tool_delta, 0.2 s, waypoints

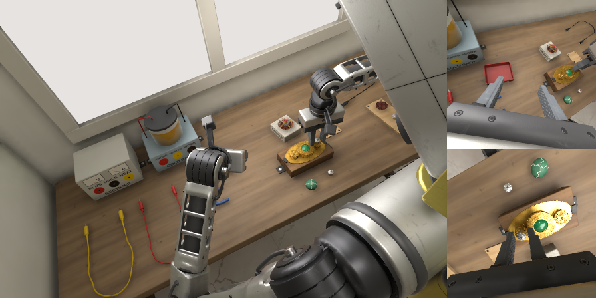R 177 666 550, -1 100 0, -97 0 -24, 25. L -72 563 444, 14 72 68, 98 -1 -20, 66. Base. Camera 737, -12 77 63, 99 16 0

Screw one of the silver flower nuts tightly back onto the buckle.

R500500500500500443500 L500500500 B500500500
